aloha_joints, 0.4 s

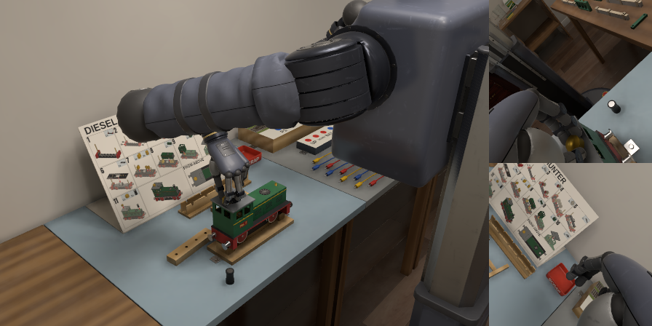R joints 52 85 -57 130 67 -55 31, 440 -300 332, 0 0 -100, 94 34 0, 78, tips 15 0 124, 24 93 126, 7 93 126, -10 40 66, -21 39 59. L joints 71 18 -99 82 104 -95 -127, 404 81 164, -1 0 -100, 98 -19 -1, 11, tips 17 -34 124, 23 -60 125, 4 -60 125, -10 -43 56, -22 -42 51. Torso joints 820. Base. Camera -257 766 774, 58 -66 -48, -75 -66 0
[1.243, 0.321, -1.729, 1.423, 1.818, -1.664, -2.225, 0.11, 0.017, -0.034, 0.124, 0.023, -0.060, 0.125, 0.004, -0.060, 0.125, -0.010, -0.043, 0.056, -0.022, -0.042, 0.051, 0.900, 1.487, -0.995, 2.277, 1.162, -0.958, 0.534, 0.81, 0.015, 0.000, 0.124, 0.024, 0.093, 0.126, 0.007, 0.093, 0.126, -0.010, 0.040, 0.066, -0.021, 0.039, 0.059, 0.820, 0.000, 0.000, 0.000]

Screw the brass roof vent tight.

[1.247, 0.309, -1.738, 1.422, 1.805, -1.679, -2.249, 0.00, 0.009, -0.061, 0.112, 0.021, -0.045, 0.119, 0.005, -0.046, 0.118, -0.010, -0.043, 0.056, -0.022, -0.042, 0.051, 0.900, 1.488, -0.995, 2.278, 1.162, -0.957, 0.534, 0.81, 0.015, 0.000, 0.124, 0.024, 0.093, 0.126, 0.007, 0.093, 0.126, -0.010, 0.040, 0.065, -0.021, 0.039, 0.059, 0.820, 0.000, 0.000, 0.000]
